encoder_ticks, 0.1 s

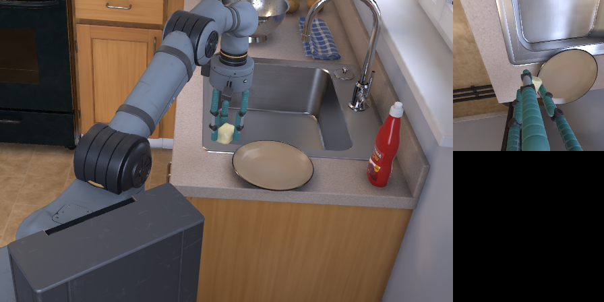R joints 58 4 59 52 -24 83 -86, 373 -569 998, 0 1 -100, 0 -100 -1, 46. Torso joints 848. Base. Camera -608 271 1871, 61 -53 -58, -60 -79 9
2713,2088,2720,2635,1778,2988,1073,46,848,0,0,2048

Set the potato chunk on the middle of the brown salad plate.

2759,2096,2747,2580,1764,3023,1006,43,848,0,0,2048
